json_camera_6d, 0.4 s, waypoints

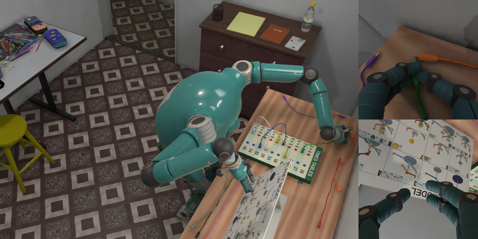R 263 242 1316, 50 63 60, -1 -69 73, 22, tips 0 -20 145, 12 19 146, -12 19 146. L 893 79 1900, 71 4 71, 21 94 -26, 0, tips 0 6 142, 12 -3 145, -12 -14 147. Base. Camera 2193, 0 -69 -72
{"right": {"position": [0.263, 0.242, 1.316], "rotation": [-0.867, 0.370, 0.334, -0.013, -0.686, 0.728], "gripper": 0.022, "thumb": [0.000, -0.020, 0.145], "index": [0.012, 0.019, 0.146], "middle": [-0.012, 0.019, 0.146]}, "left": {"position": [0.893, 0.079, 1.900], "rotation": [0.679, -0.332, -0.655, 0.206, 0.942, -0.265], "gripper": 0.000, "thumb": [0.000, 0.006, 0.142], "index": [0.012, -0.003, 0.145], "middle": [-0.012, -0.014, 0.147]}, "base": [0.000, 0.000, 0.000]}

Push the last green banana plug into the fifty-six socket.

{"right": {"position": [0.264, 0.242, 1.316], "rotation": [-0.867, 0.370, 0.333, -0.013, -0.686, 0.728], "gripper": 0.021, "thumb": [0.000, -0.019, 0.146], "index": [0.012, 0.019, 0.146], "middle": [-0.012, 0.020, 0.147]}, "left": {"position": [0.891, 0.076, 1.899], "rotation": [0.688, -0.326, -0.648, 0.202, 0.944, -0.260], "gripper": 0.000, "thumb": [0.000, -0.007, 0.136], "index": [0.012, 0.009, 0.139], "middle": [-0.012, 0.006, 0.139]}, "base": [0.000, 0.000, 0.000]}
